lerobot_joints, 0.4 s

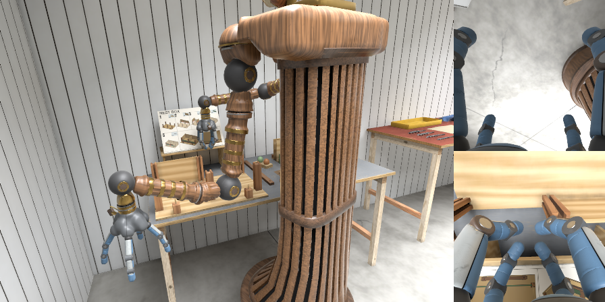R joints 19 75 -93 93 74 -87 53, 657 51 241, 2 1 -100, 93 38 2, 33, tips 0 -27 179, 26 0 178, 0 26 179, -26 0 178. L joints 85 6 -4 108 1 -114 73, 160 721 79, 0 0 -100, 89 -45 0, 195, tips 0 110 179, 110 0 179, 0 -110 179, -110 0 179. Torso joints 455. Base. Camera -666 903 683, 76 -58 -30, -62 -78 -7
{"right_j1.pos": 18.7, "right_j2.pos": 74.9, "right_j3.pos": -93.3, "right_j4.pos": 92.8, "right_j5.pos": 73.7, "right_j6.pos": -86.7, "right_j7.pos": 52.7, "right_grip.pos": 17, "right_thumb_x.pos": 0.0, "right_thumb_y.pos": -26.6, "right_thumb_z.pos": 178.6, "right_index_x.pos": 25.9, "right_index_y.pos": -0.3, "right_index_z.pos": 178.2, "right_middle_x.pos": -0.1, "right_middle_y.pos": 26.3, "right_middle_z.pos": 178.5, "right_ring_x.pos": -26.2, "right_ring_y.pos": 0.0, "right_ring_z.pos": 178.2, "left_j1.pos": 84.8, "left_j2.pos": 6.3, "left_j3.pos": -4.2, "left_j4.pos": 107.8, "left_j5.pos": 0.7, "left_j6.pos": -113.9, "left_j7.pos": 72.7, "left_grip.pos": 100, "left_thumb_x.pos": 0.0, "left_thumb_y.pos": 109.7, "left_thumb_z.pos": 178.9, "left_index_x.pos": 109.8, "left_index_y.pos": 0.0, "left_index_z.pos": 178.8, "left_middle_x.pos": 0.0, "left_middle_y.pos": -109.8, "left_middle_z.pos": 178.8, "left_ring_x.pos": -109.8, "left_ring_y.pos": 0.0, "left_ring_z.pos": 178.8, "t1.pos": 454.8, "forward.pos": 0.0, "left.pos": 0.0, "turn_left.pos": 0.0}

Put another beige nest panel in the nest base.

{"right_j1.pos": 32.1, "right_j2.pos": 74.8, "right_j3.pos": -96.3, "right_j4.pos": 105.2, "right_j5.pos": 73.4, "right_j6.pos": -88.0, "right_j7.pos": 51.5, "right_grip.pos": 17, "right_thumb_x.pos": 0.0, "right_thumb_y.pos": -27.0, "right_thumb_z.pos": 178.3, "right_index_x.pos": 26.0, "right_index_y.pos": -0.3, "right_index_z.pos": 178.2, "right_middle_x.pos": 0.2, "right_middle_y.pos": 26.8, "right_middle_z.pos": 178.4, "right_ring_x.pos": -26.1, "right_ring_y.pos": 0.0, "right_ring_z.pos": 178.2, "left_j1.pos": 84.8, "left_j2.pos": 6.3, "left_j3.pos": -4.3, "left_j4.pos": 107.6, "left_j5.pos": 0.7, "left_j6.pos": -113.7, "left_j7.pos": 72.7, "left_grip.pos": 100, "left_thumb_x.pos": 0.0, "left_thumb_y.pos": 109.7, "left_thumb_z.pos": 178.9, "left_index_x.pos": 109.8, "left_index_y.pos": 0.0, "left_index_z.pos": 178.8, "left_middle_x.pos": 0.0, "left_middle_y.pos": -109.8, "left_middle_z.pos": 178.8, "left_ring_x.pos": -109.8, "left_ring_y.pos": 0.0, "left_ring_z.pos": 178.8, "t1.pos": 455.4, "forward.pos": 0.0, "left.pos": 0.0, "turn_left.pos": 0.0}
